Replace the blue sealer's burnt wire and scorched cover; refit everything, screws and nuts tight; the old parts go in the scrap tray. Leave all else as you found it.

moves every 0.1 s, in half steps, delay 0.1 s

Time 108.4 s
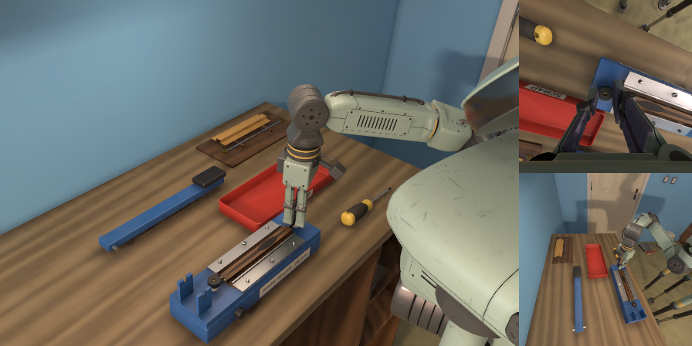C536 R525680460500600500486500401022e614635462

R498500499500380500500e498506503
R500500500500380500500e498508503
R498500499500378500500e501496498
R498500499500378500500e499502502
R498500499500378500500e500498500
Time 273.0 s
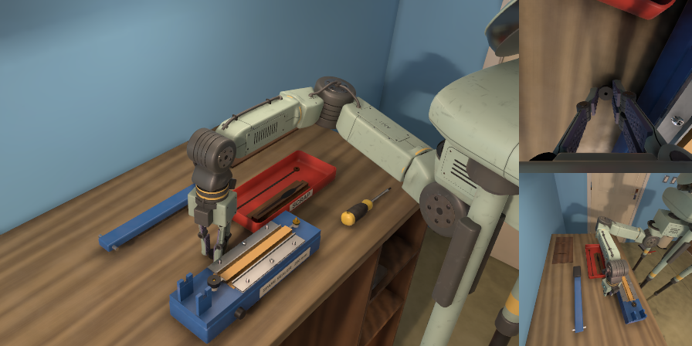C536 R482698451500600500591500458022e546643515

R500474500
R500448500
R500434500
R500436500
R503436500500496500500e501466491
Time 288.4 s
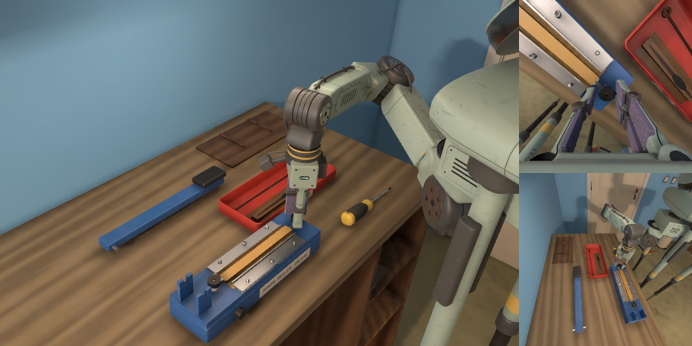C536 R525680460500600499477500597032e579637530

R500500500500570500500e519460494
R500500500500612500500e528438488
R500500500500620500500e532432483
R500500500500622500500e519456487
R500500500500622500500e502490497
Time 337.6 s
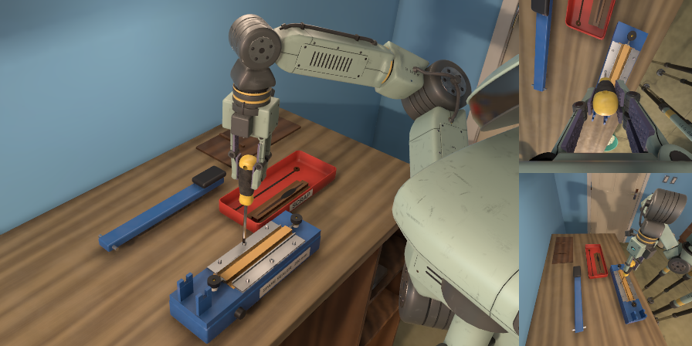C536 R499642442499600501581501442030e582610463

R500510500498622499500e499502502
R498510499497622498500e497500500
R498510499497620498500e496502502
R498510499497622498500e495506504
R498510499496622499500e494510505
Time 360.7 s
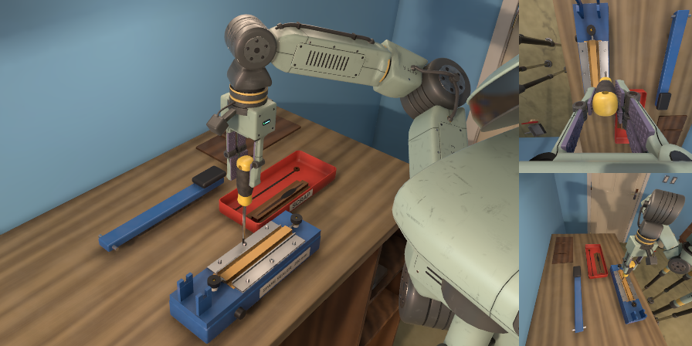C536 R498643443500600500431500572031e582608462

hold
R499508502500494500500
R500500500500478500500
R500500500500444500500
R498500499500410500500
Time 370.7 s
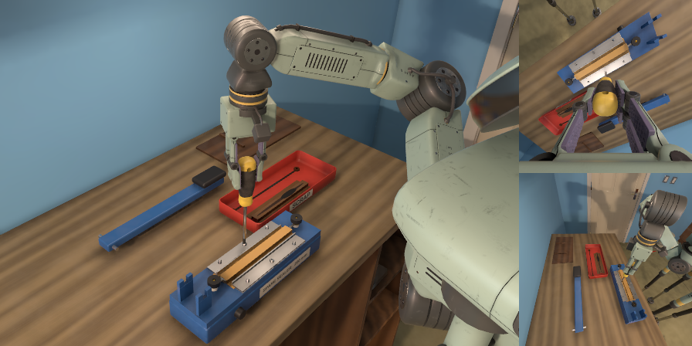C536 R498643442500600501402500481031e581611463

R499514502500566500500e503504502
R499514502498566499500e503504502
R499514502499566502500e503512507
R499514502499566502500e504510505
R498514503500566500500e510496497
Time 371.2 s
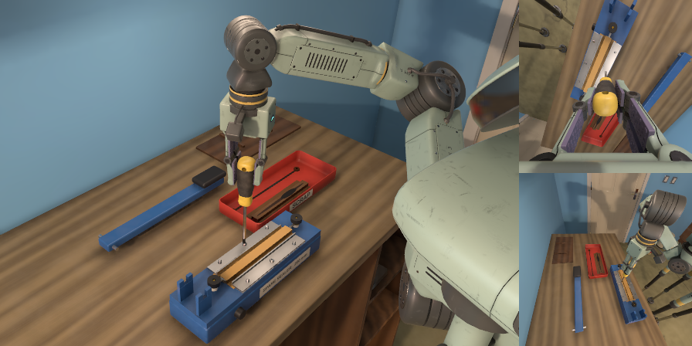C536 R498643443500600500408500539031e581611463

R498514503500566500500e514486490
R500514503500562500500e507502500
R499514502500540500500e503512507
R499514502500516500500
hold
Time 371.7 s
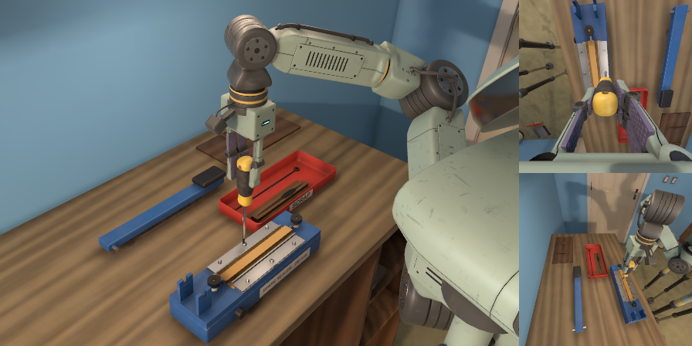C536 R498643443500600500432501573031e581610463

hold
R499506502500492500500
R499500502500478500500
R500498500500444500500
R500498497500410500500
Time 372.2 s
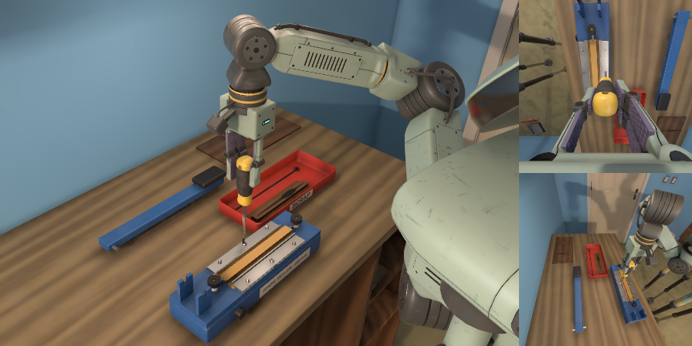C536 R498643443500600500418500557031e580613465

R500500497500396500500e473544525
R498502499500392500500e485522511
R501500498501392498500e499502502
R501498498500390500500e501494498
R501500498500390500500e502500501
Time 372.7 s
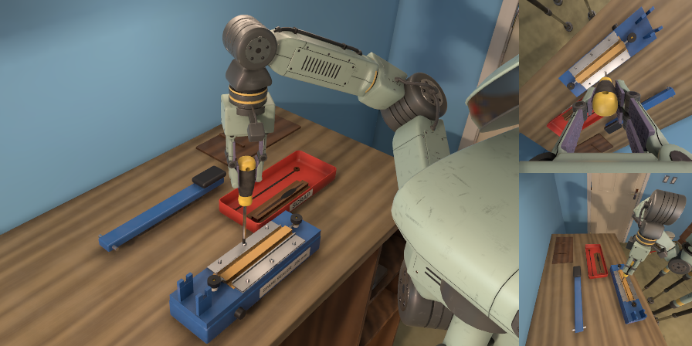C536 R498642442500600500408500461031e576619468

R501502498500392500500e502502501
R501500498500392500500e504498498
R501498498500390500500e504496498
R502500501500392500500e502502501
R502500501500390500500e502502501
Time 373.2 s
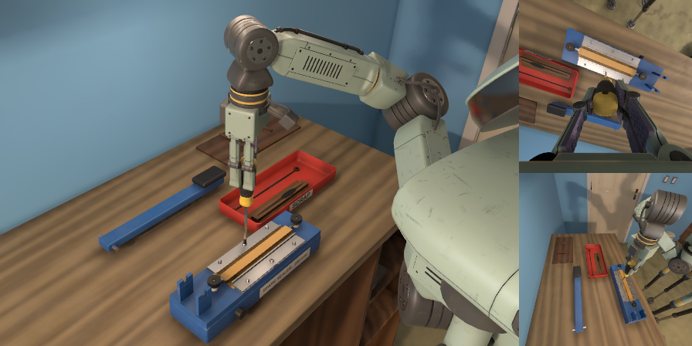C536 R498643442500600500485500401031e577619468

R502500501500392500500e503500500
R502500501500392500500e504498498
R502500501500390500500e502502501
R502500501500396500500e502500501
R500506500500434500500
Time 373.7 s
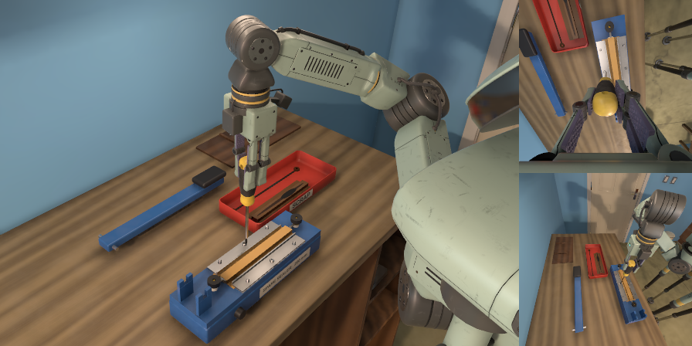C536 R499643442500600500575500434031e577619468

R500514500500476500500
R500514500500496500500
hold
hold
R497514500500528500500e513488492
R497514500500554500500e520474485
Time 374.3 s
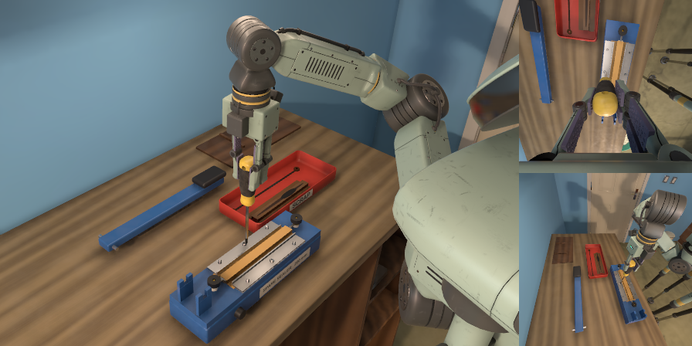C536 R499643442500600500581501441031e578618468

R497514500500566500500e522470484
R499514502500566500500e522470484
R499514502500566500500e518476486
R500514500500566500500e507498497
R499514502500566500500e504498498
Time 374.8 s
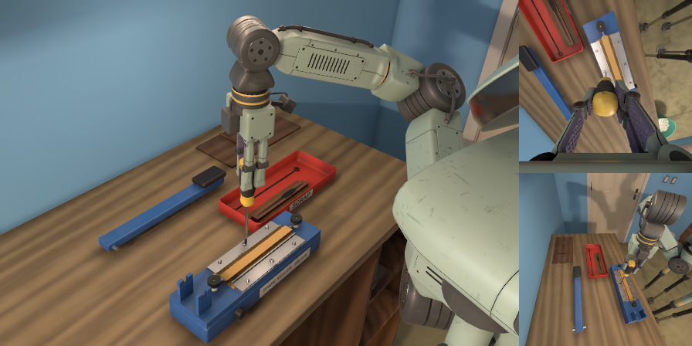C536 R499643442499600501535501406031e582612464

R499514502498566499500e500500500
R497514500498566499500e502502501
R498514499500566500500e497508505
R499514502498566499500e499508504
R499514502498566499500e498512506
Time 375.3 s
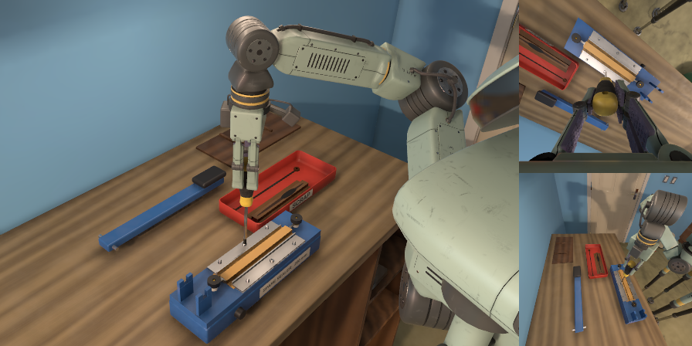C536 R498643442499600501476501403031e581611463

R499514502498566499500e498510506
R499514502498566499500e503498500
R499514502498566499500e500504503
R500514500500566500500e500506503
R499514502498566499500e497512508
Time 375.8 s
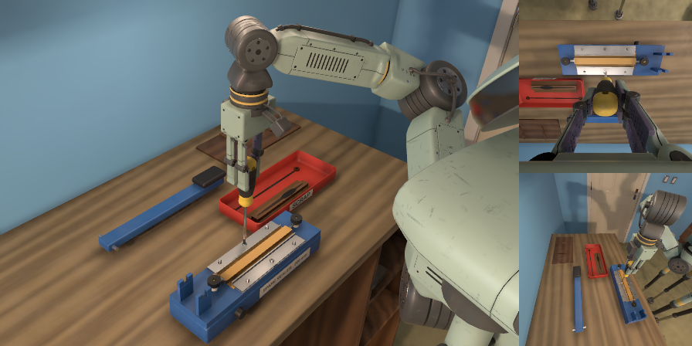C536 R498643442500600501425500434031e581611463

R499514502498566499500e502502501
R499514502498566499500e502502501
R500514500498568499500e503504502
R500514503498566499500e500512507
R500514503498566499500e501510506
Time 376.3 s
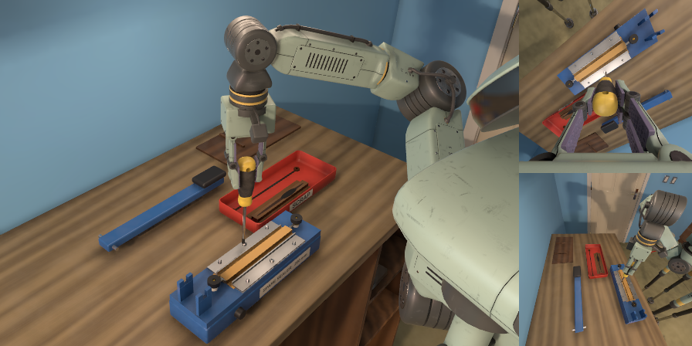C536 R498643442500600501401500488031e581611464

R499514502498566499500e506500499
R500514500498566499500e500504503
R502514501498566499500e504502501
R502514501498564499500e509492494
R502514501498566499500e504502501
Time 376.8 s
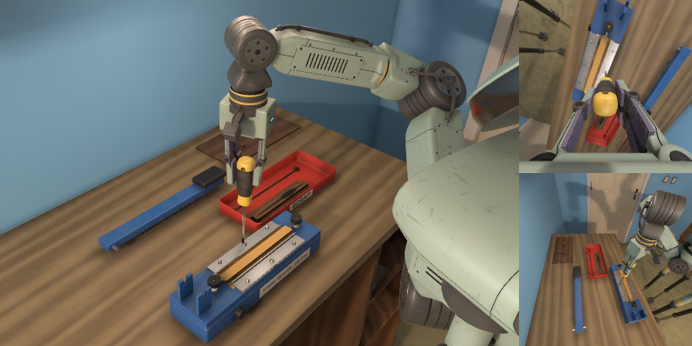C536 R498643443500600501411499545031e582610462

R499514502498562499500e502502501
R499514502497540498500
hold
hold
R500500500
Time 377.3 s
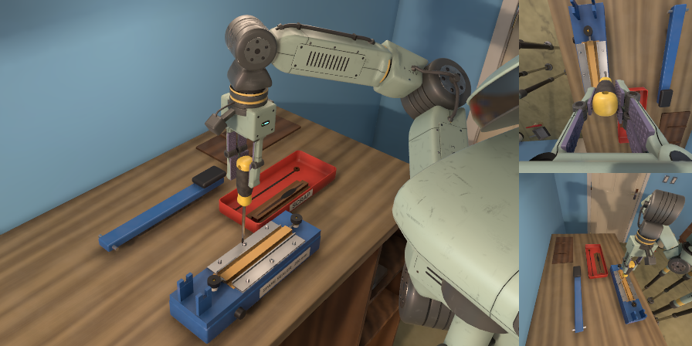C536 R498643443500600500432500573031e582609462

R500488500498492499500
R500486500500462500500
R500492497500428500500
R500498497501404498500
R498500499501394498500e471542523
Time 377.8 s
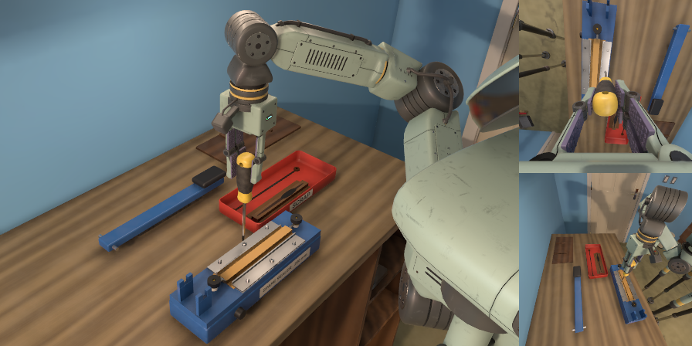C536 R498641443500600500410500543031e577616466

R498500499500388500500e483524513
R500500497500384500500e495506504
R500500497500384500500e500494497
R500500497500386500500e498500499
R498500499500386500500e497502500
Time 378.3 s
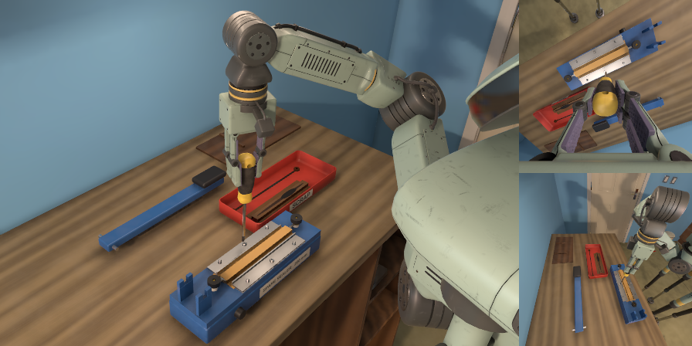C536 R498641442500600500418500443031e575619468

R498500499500386500500e498498499
R498500499500384500500e501496498
R500500497500384500500e501496498
R500500497500386500500e496502502
R500500497500388500500e496504502
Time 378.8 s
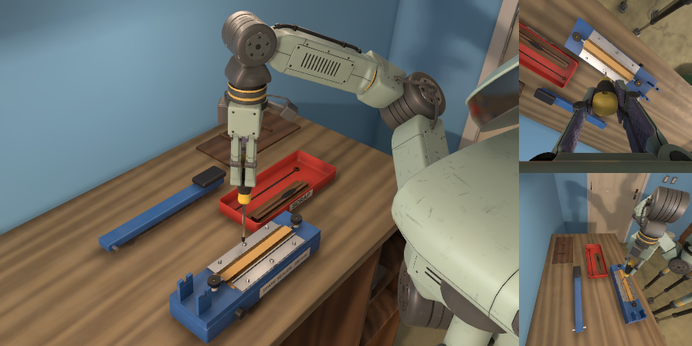C536 R498641442500600500511500401031e575619468

R498500499500400500500e496504502
R498500499500416500500e500500500
R498500499500448500500
hold
hold
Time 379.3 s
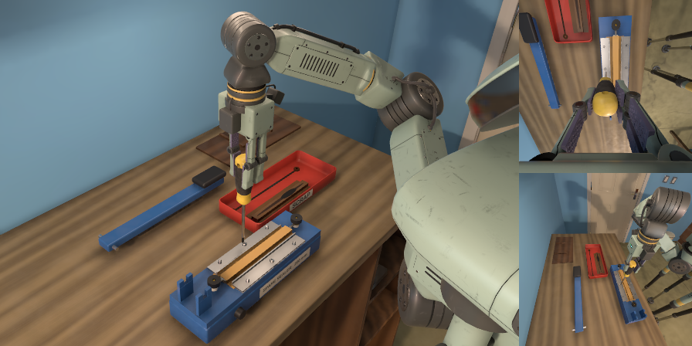C536 R497641441500600500573500432031e574619468

R502500501500500500500
hold
hold
R502500504
R504502508
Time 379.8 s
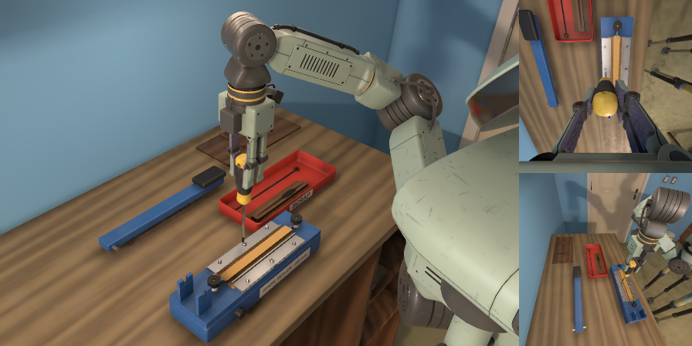C536 R497641441500600500574500432031e574619468

R506504509
R504504505
R502504501
R500504500
R500506500
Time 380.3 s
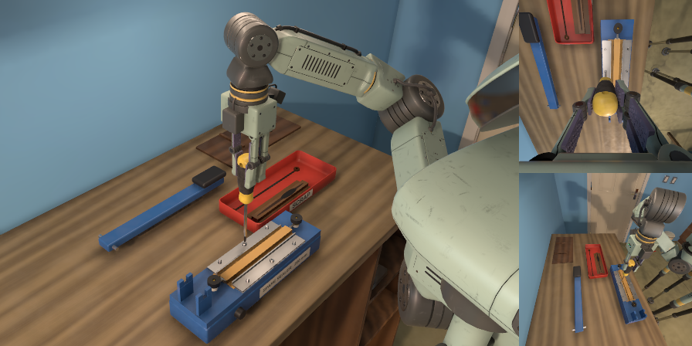C536 R498642443500600500573500432031e575621469

R500506500
R500504500
R500504500
R500504500
R500504500
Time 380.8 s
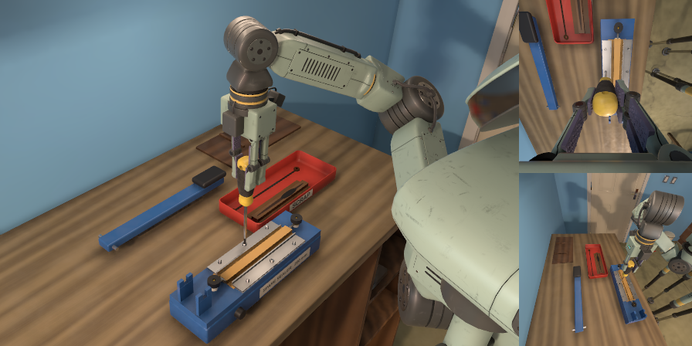C536 R498643443500600500573500432031e576621469

R500500500
hold
hold
hold
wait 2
R500502500e504494498
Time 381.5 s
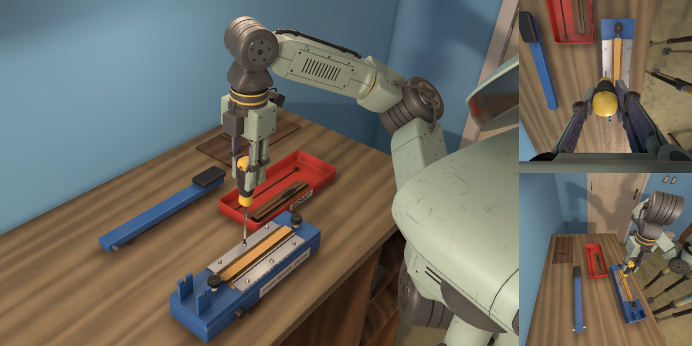C536 R498643443500600500573500432031e575621469

R500504500e509488494
Re508492496
hold
hold
R500504500500526500500
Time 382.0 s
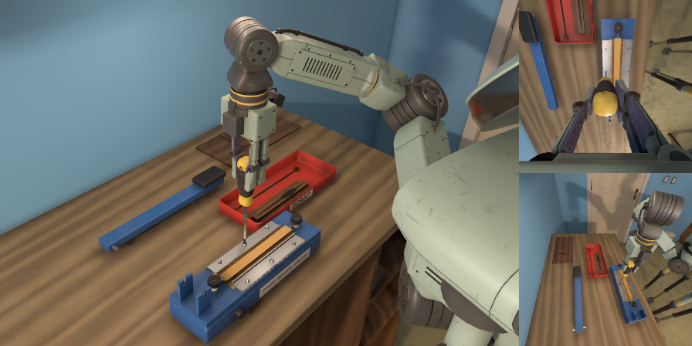C536 R498643443500600500574500432031e577620468

R502504501500552500500
R502506501500562500500e520468482
R502506501498562499500
R500506500500562497500
R500502500500562497500e507482490
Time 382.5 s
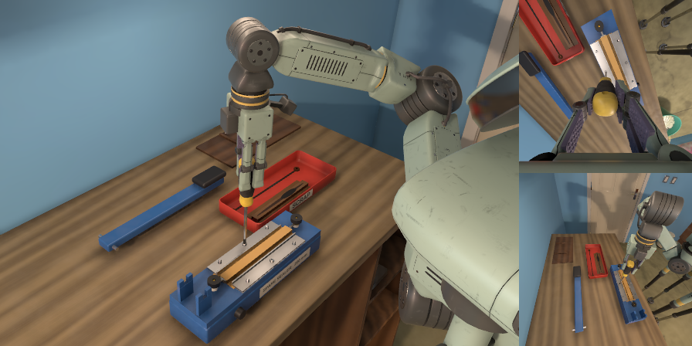C536 R498644443499600500529500404031e581612464

R502502501498562499500e502494497
R502502501498562499500
R503502500498562499500e500500500
R501502498500562497500e498504503
R501502498498562499500e494510505
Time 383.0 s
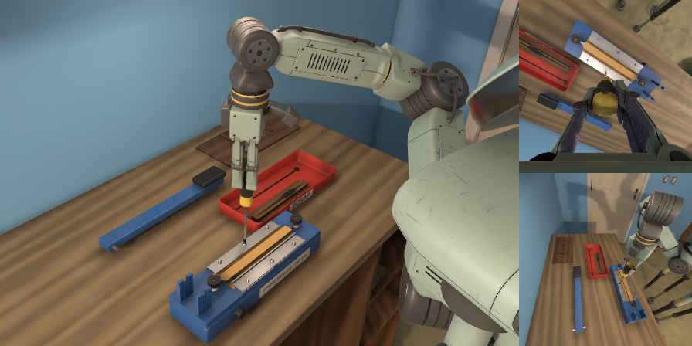C536 R498644443499600500472500404031e582611464

R501504498498564499500
R501502498498562499500e500498500
R501502498498562499500e498502503
R500502500498562499500e494508505
R501502498498560499500e496506502
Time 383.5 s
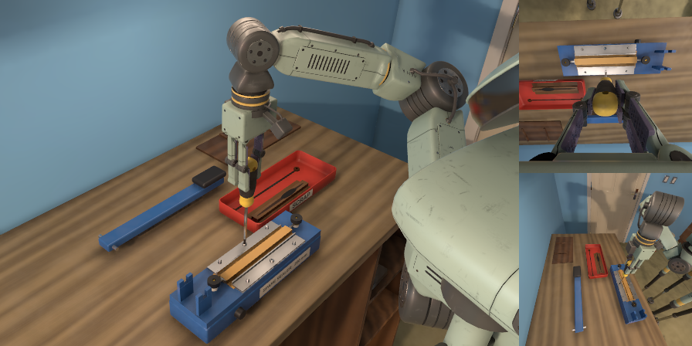C536 R499644443499600501423500436031e582611464

R501502498498562499500
R501504498498562499500e499502502
R501504498498562499500e499506504
R500502500498562499500e495510507
R501502498498562499500
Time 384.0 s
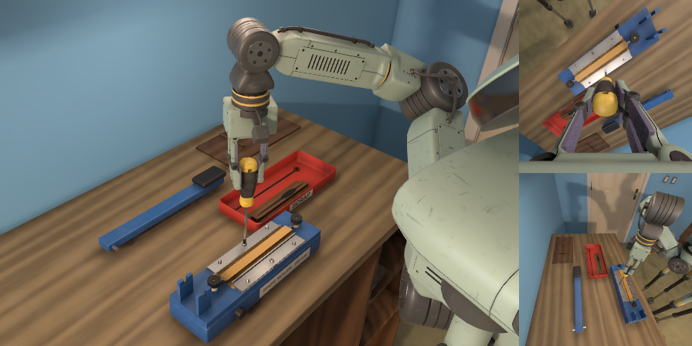C536 R499644443500600501401500488031e582612464

R500502497498562499500e500500500
R500502497497562500500e499502502
R498502499497562500500e501496498
R498504499497562500500e499502502
R500504497497564500500
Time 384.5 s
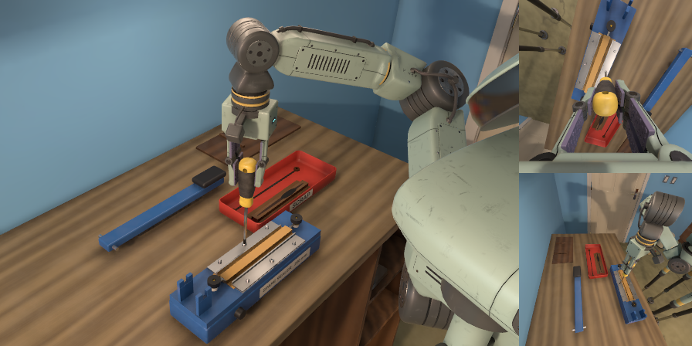C536 R499644443500600501410500544030e582611463

R498504499497564500500
R498504499497560500500
R500504500497538500500
R500504500498514499500
hold
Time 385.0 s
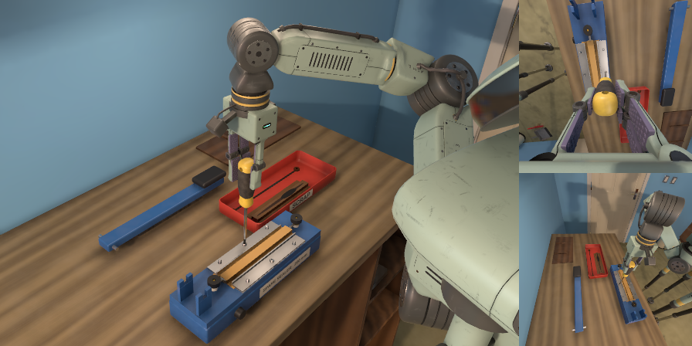C536 R499644443500600500433500575030e584606460

hold
R500504500498512499500e496514509
R500504500498524499500e492520514
R500504500498528499500
R500504500498526499500
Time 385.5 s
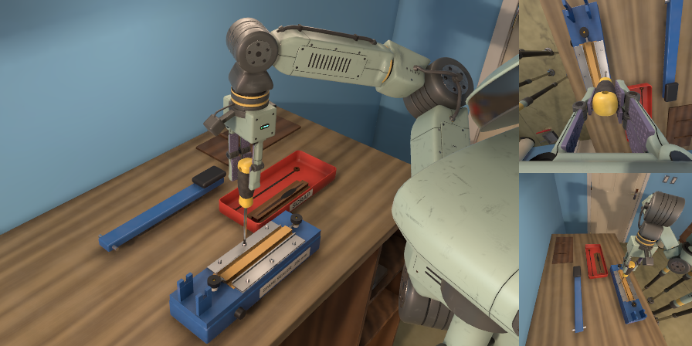C536 R499644443500600500443500582030e583608462

hold
R500504500498508499500
hold
hold
R500502500498492499500
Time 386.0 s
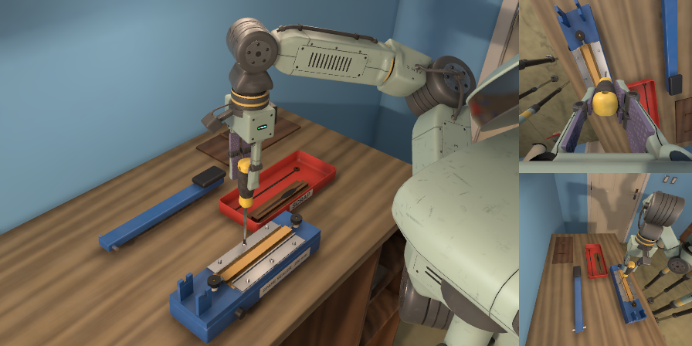C536 R499644443500600500449500586030e584607461

R500498500498484499500
R500484500500484500500
R501472498500484500500
R503478495500458500500
R506492495500424500500
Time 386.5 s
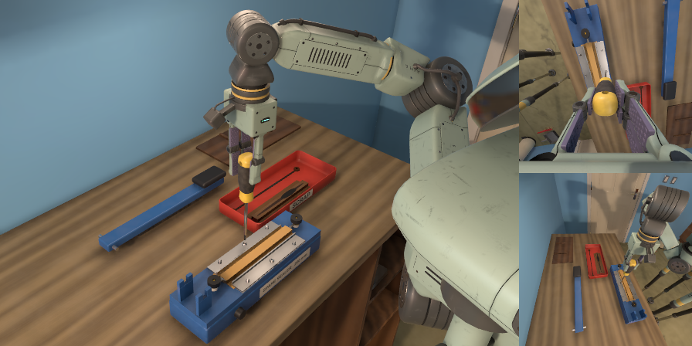C536 R499640442500600500432500573030e582609462

R507500493498402499500
R507500493498390499500e473548527
R509500491500388500500e489524512
R510500493500388500500e503504502
R510498493500384500500e508496499
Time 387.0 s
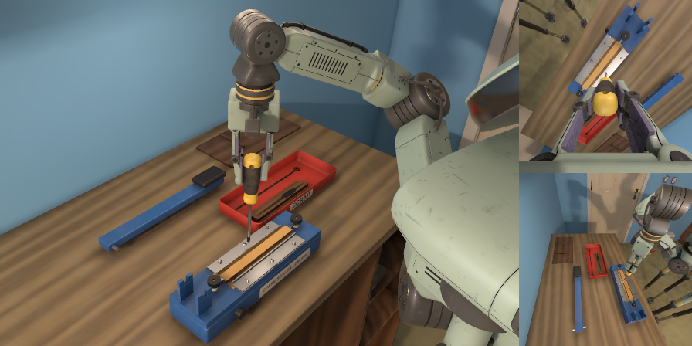C536 R501640440500600500402500482030e578618468

R509500491500386500500e510494497
R509500491500386500500e506502499
R510500493500386500500e503506502
R510500493500384500500e503504502
R509500491500388500500e506498499
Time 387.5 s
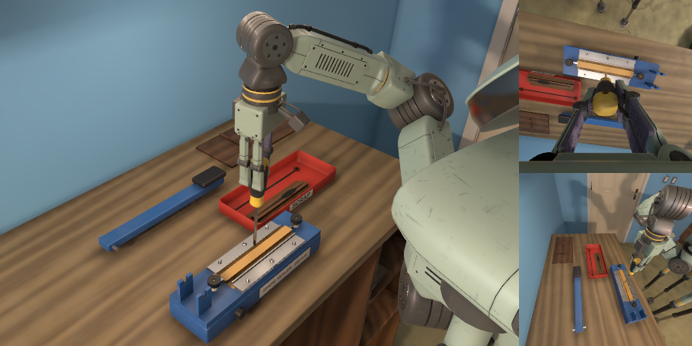C536 R504640438500600500468500405030e579619468

R509500491500388500500e507498497
R509498491500386500500e508498499
R510498493500386500500e506498499
R510500493500384500500e506498499
R509500491500386500500e506500499
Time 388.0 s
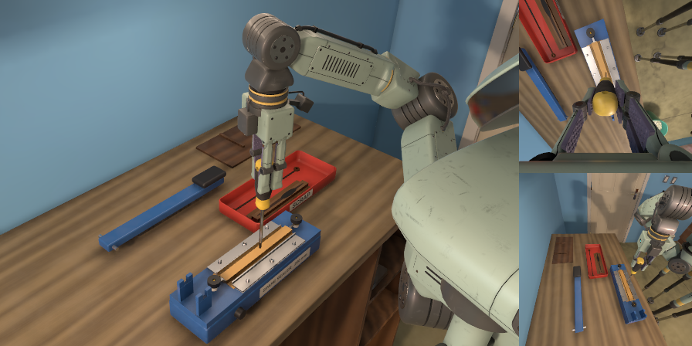C536 R506640436500600500567500426030e581618467

R509500491500386500500e503502500
R509500491500386500500e510496497
R510500493500384500500e510496497
R510498493500388500500e504502501
R509500491500386500500e500506503
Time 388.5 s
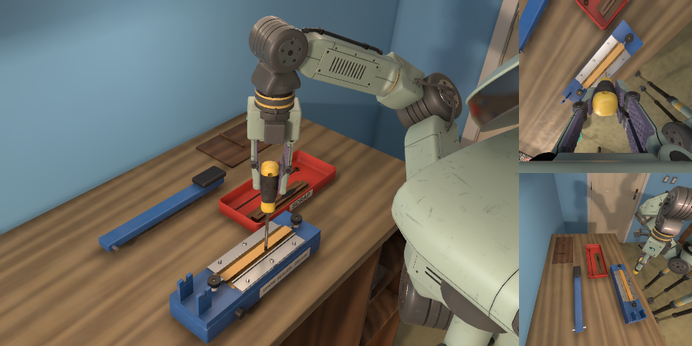C536 R509640434500600500597500523030e583618467

R507500493500386500500e506500499
R509500491500386500500e508498499
R510498493500390500500e507500500
R510500493500394500500e508498499
R507504493500408500500e498512506
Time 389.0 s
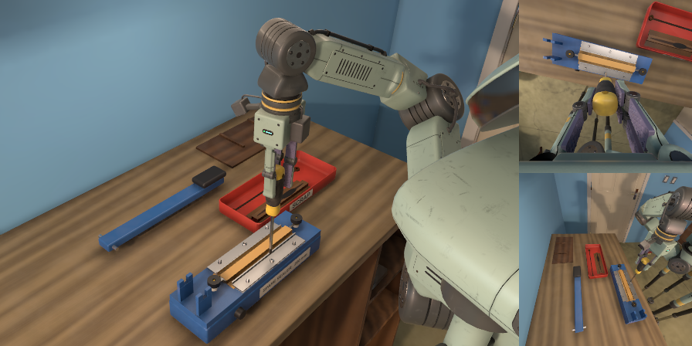C536 R511640432500600500529500596030e584618467

R503504495500432500500e485526514
R501504498500460500500
hold
hold
hold
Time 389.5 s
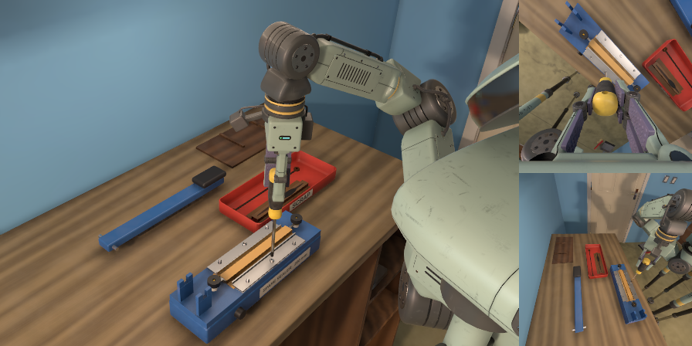C536 R512641431500600500496500600030e582622469

R500504500498474499500e493506503
R501510498498452499500e494512505
R501514498500464500500e497512505
R500512500500496500500e504502501
R500506500500548500500e523472485
